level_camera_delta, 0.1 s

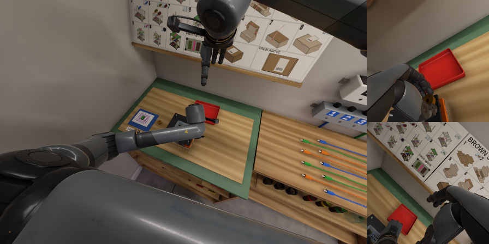R 77 259 378, 0 100 0, 27 0 96, 96, tips 17 -13 122, 29 106 123, 6 107 125, -18 107 121. L 81 608 418, 2 100 -1, -14 -1 -99, 18, tips 17 -28 123, 25 -62 124, 6 -64 125, -14 -42 57. Base. Head 16 56. Camera 713, 0 83 56, 100 0 0

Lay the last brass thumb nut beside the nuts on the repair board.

R500500500 L499502499500442502485t502484495i500505499m500509497r500501501 B500500500 E500500
